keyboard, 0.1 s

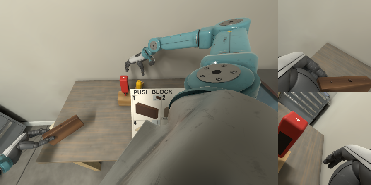R -26 449 559, -5 100 4, -95 -6 29, 91, tips 16 -6 124, 22 100 125, 4 100 125. L -394 498 178, 74 47 49, 62 -19 -76, 20, tips 14 -28 124, 19 -62 125, 4 -63 125. Base. Head -55 49. Camera 629, 0 76 65, 100 0 0

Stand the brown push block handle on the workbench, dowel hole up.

R> d11 f12 w15 e2 L> a5 f10 s3 i1 e1 j3 x15
